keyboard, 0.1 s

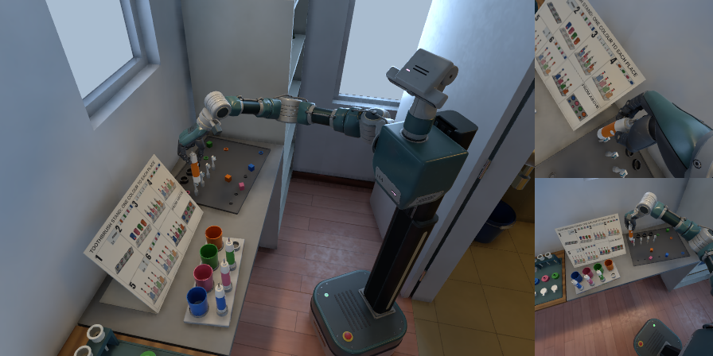R -246 775 967, 0 100 1, -97 1 -24, 18, tips 13 29 124, 25 60 126, 6 62 125, -10 43 56, -22 42 51. Base. Camera 1002, 2 66 75, 100 -2 0

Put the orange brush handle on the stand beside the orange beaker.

> d13 r1 s19 q1 x15
